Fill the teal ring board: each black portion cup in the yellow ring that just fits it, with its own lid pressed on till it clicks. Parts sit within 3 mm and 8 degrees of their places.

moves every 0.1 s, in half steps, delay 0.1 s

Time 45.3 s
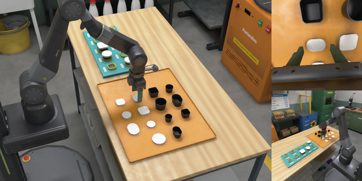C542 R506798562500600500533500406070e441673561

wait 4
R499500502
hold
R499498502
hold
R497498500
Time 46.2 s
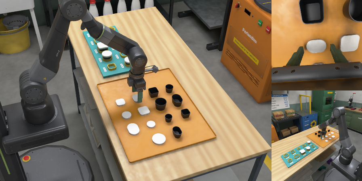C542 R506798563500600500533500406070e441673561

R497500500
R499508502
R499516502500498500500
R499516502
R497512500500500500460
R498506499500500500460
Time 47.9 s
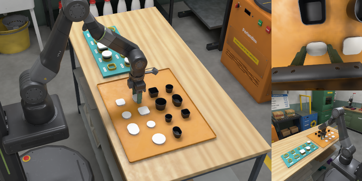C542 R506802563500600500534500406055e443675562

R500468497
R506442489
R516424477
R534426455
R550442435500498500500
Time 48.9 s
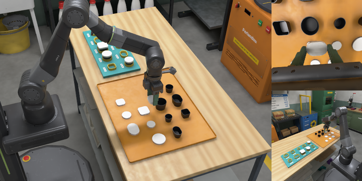C542 R525783538499600501535501406055e446675550

R565500414498498499500
R565500414
R564502415
R560508420
R552514429
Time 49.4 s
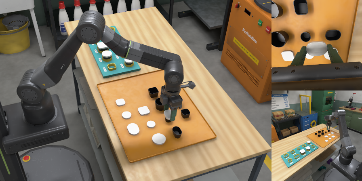C542 R542783514499600500536500407055e460686540

R536518452
R517518475
R504512493
hold
hold
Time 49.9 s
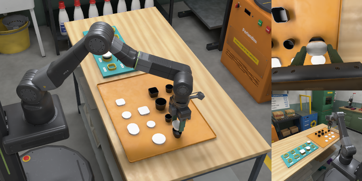C542 R549788505500600500536500407055e468694534

R499498502
R499500502
R499510502
R499522502500502500500
R499526502
R499524502501502498500
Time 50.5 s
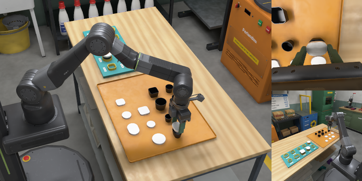C542 R550792505499600500535500406055e469696534

R499520502
R497516500
R497514500
R497512500
R499514502
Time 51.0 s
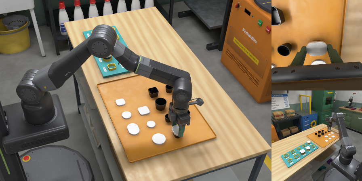C542 R550796505500600500534500406055e471697533

R499518502
R499518502
hold
hold
R499502502
R497486503
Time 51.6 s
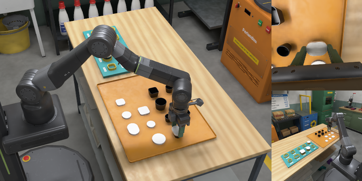C542 R550797505500600500534500406055e471698533

R495458506
R490430515
R477422544
R466432570
R457454591
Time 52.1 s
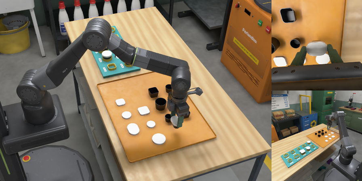C542 R547784512500600500534500406055e466692536

R453476599
R452492603
R452496603
R451498605
R451498605
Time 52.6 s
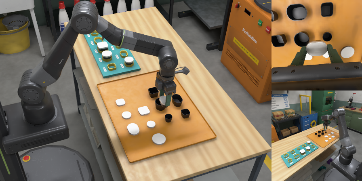C542 R534779541500600500534500406055e451679551

R452498603
R452498603
R452498603
R451498605
R452498603
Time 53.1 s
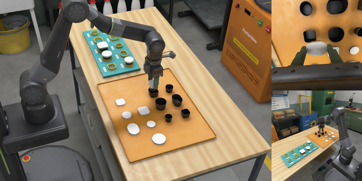C542 R523779566500600500534500406055e444675560

R452498603
R452498603
R452500603
R452498603
R452498603
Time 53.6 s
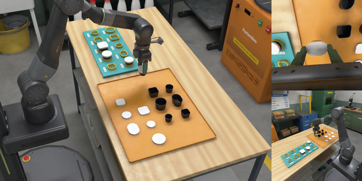C542 R510779597500600500534500406055e434672572

R451498602
R452500600
R453498601
R453498601
R452500603
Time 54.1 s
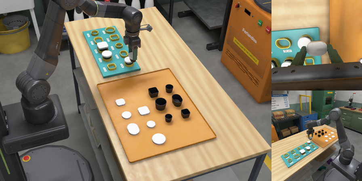C542 R499779622500600500534500406055e430673581

R453504601
R456510595
R460516584
R473520555
R486522527
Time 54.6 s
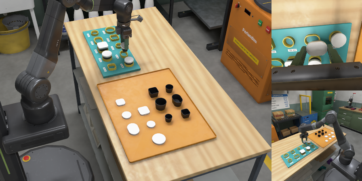C542 R488782647500600500534500406055e427678594

R494514508
hold
hold
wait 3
R501498496
hold
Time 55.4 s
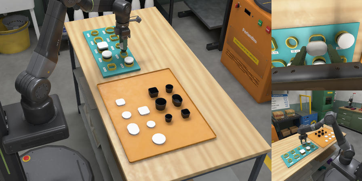C542 R487784649500600500534500406055e427679596

hold
hold
R500510497
R501522498
R501528498
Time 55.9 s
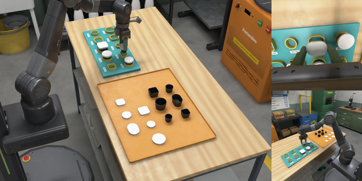C542 R488787649500600500534500406055e428680597

R501526498500502500500
R498524499
R498520499
R498512499
R500508497500500500513
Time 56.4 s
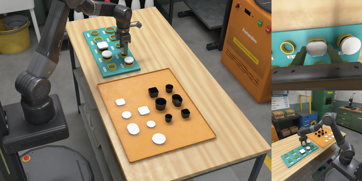C542 R488793649500600500534500406055e429682599

hold
hold
hold
hold
hold
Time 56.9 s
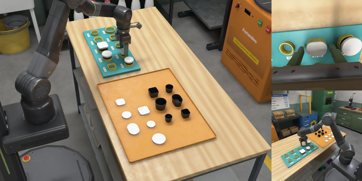C542 R488794649500600500534500406068e430683600

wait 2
R498486499
R498472493500500500488
R498458467
R499454438
R500464412
R498480398
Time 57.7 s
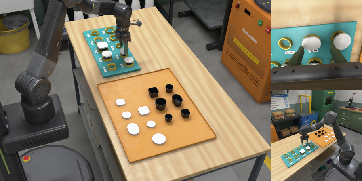C542 R488786643500600500534500406068e427678594

R496490391
R496496391
R497498389
R497498389
R497498389
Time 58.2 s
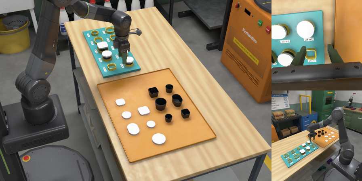C542 R487784615500600500534500406056e423669578

R496498391
R498498392
R498500392
R497500389
R499502391
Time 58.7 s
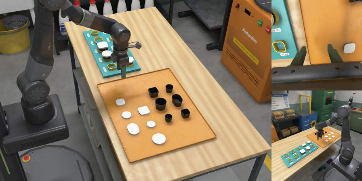C542 R486784586500600500534501406056e419665564

R496512394
R497524399
R499544416
R499560438
R499554466
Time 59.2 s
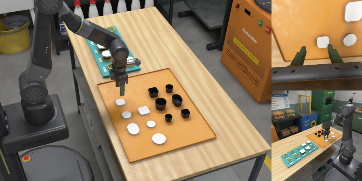C542 R485789559500600501534501406056e421664556

R499538489
R498518499
hold
hold
hold
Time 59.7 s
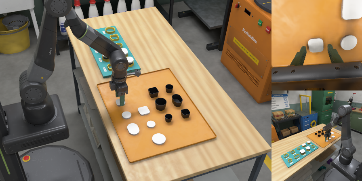C542 R485798555500600500534500406056e428667556

hold
R499500502
R497500503
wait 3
R502510501
R504520501
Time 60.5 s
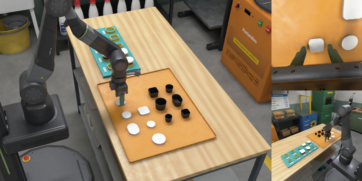C542 R485798555500600500534500406056e428667556

R502518501
R500512500500500500460
R497506500500498500460
R498504499500500500460
hold
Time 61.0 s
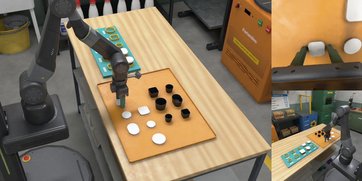C542 R486802555500600500534500406056e432668558

R500500500501500498460
R499498502501500498490
R497498500500500500490
R497498500500500500490
hold
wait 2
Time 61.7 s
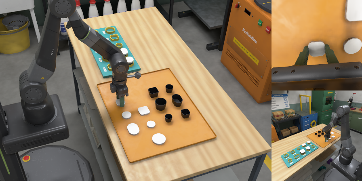C542 R486802556500600500534500406041e432668557

R500500500
hold
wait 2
R498486499
R498470499
R508446496
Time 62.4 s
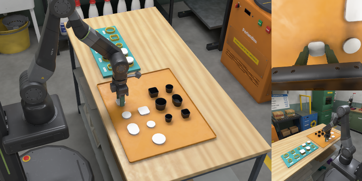C542 R486800555500600500534500406041e431668557

R522428495
R547426487
R570440480
R590462475
R598480474
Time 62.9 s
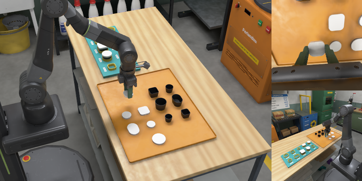C542 R498784552500600501534501406041e426665554

R601494474
R600498473
R600500473
R600498473
R600498473
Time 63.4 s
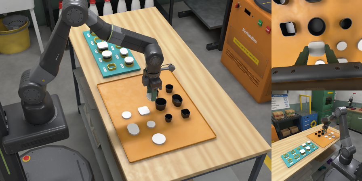C542 R525783544499600501534501406041e444674552

R600498473
R600502473
R598504474
R591510476
R579516479
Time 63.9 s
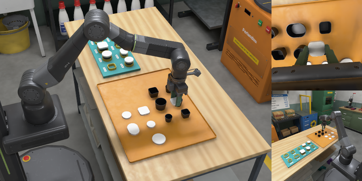C542 R552783537499600500534501406041e464690549

R553520486
R525520495
R506512499
hold
hold
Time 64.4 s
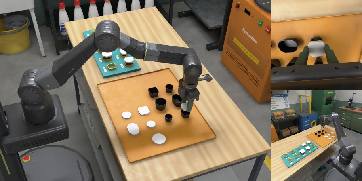C542 R562788534500600500534500406041e474701548

hold
hold
R497496500
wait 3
R499510502
R499522502
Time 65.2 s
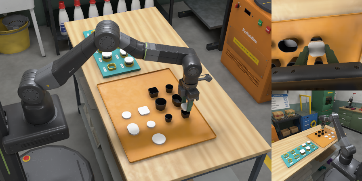C542 R562788534500600500534500406041e474701548

R499530502
R499526502
R499522502
R499516502
R496514502
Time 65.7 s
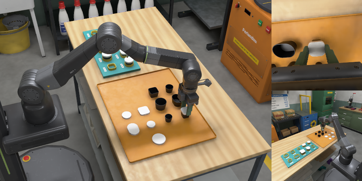C542 R562795534500600500534500406041e476703548

R496512502
R497514500
R499518502
hold
hold
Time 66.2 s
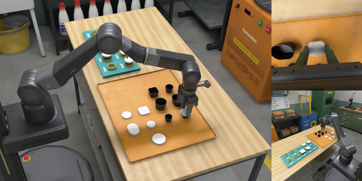C542 R562797534500600500534500406041e477704548

R497504500
R497488500
R495462503
R488436508
R469426526
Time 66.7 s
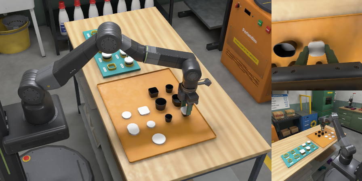C542 R562792535500600500534500406041e476703548

R449432546
R433448564
R423470569499500502500
R419488574
R419496574
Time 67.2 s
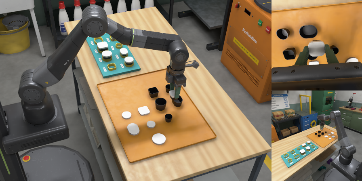C542 R547779549500600500534500406041e462688554

R419498574
R419498574
R418498575
R419498574
R419498574
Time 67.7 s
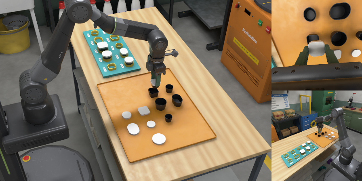C542 R526779569500600500534500406041e446677562

R419498574
R419498574500498500500
R418498572
R418500572
R421498572
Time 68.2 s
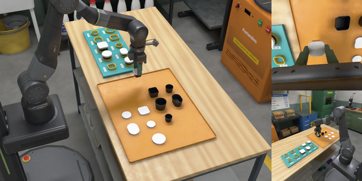C542 R502779591500600499534499406041e429669569

R421498572
R421498572
R419500574
R421504572
R426510566
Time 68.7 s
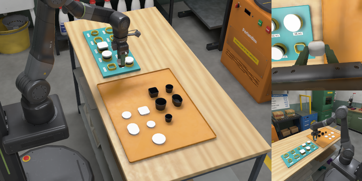C542 R484779609500600499534499406041e419666572

R435516558
R456522539
R478524518
R493514505
hold
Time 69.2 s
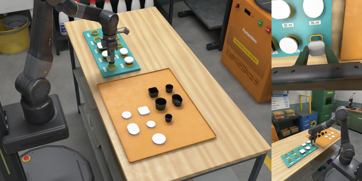C542 R472785620500600499535499406041e415667577

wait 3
R500500497
R501500496
hold
R500500497
hold
hold
R500510497
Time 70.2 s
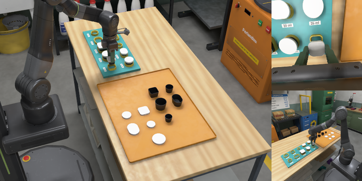C542 R472785620500600499535500406041e415667578

R500522500
R502530501502502501500
R500528500
R500524497
R500518497
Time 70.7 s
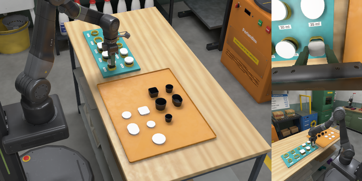C542 R472791620499600500534500406041e418669581

R498512499
R500508500501500498514
hold
R500502497
hold
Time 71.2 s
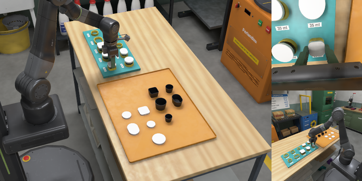C542 R472794620500600500534500406041e419670582

hold
R498500499
hold
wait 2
R498486499
R501470496500500500503
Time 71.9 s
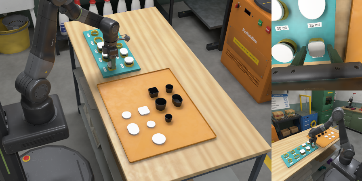C542 R472794620500600500534500406055e419669582

R506452477
R511442455
R517450426
R522468407
R525486397
